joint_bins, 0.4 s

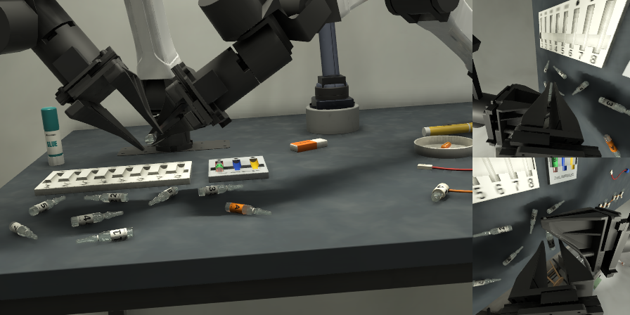R joints -19 18 98 66 51 -21, 373 -306 88, 18 60 -78, -10 80 59, 27. L joints 55 60 47 21 62 59, 335 -298 79, 1 -84 -54, 18 53 -83, 7. Camera 1046 -216 218, -97 3 -24, 4 100 -7

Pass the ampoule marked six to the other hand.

124 128 125 135 128 124 95 128 128 129 127 128 128 19
